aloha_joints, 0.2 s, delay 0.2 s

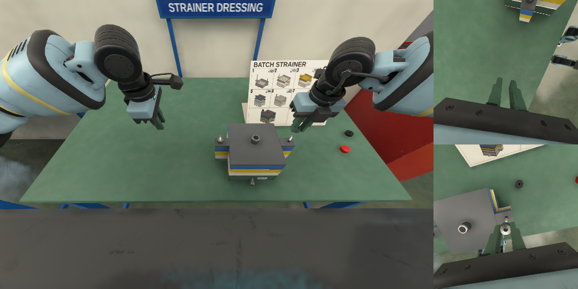R joints 120 55 -98 112 -88 86 57, 465 -263 222, 8 0 -100, 0 -100 0, 20. L joints 104 42 -74 114 83 -99 -19, 466 174 245, 15 -1 -99, -99 -1 -15, 16. Torso joints 462. Base. Head 0 54. Camera 151 0 569, 58 0 -81, 0 -100 0
[1.812, 0.724, -1.294, 1.986, 1.444, -1.735, -0.337, 0.15, 2.087, 0.953, -1.702, 1.961, -1.536, 1.501, 0.998, 0.18, 0.462, 0.000, 0.000, 0.000, -0.001, 0.951]

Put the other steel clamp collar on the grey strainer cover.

[1.812, 0.725, -1.294, 1.986, 1.444, -1.735, -0.338, 0.15, 2.072, 0.955, -1.707, 1.962, -1.550, 1.489, 0.998, 0.12, 0.462, 0.000, 0.000, 0.000, -0.003, 0.950]
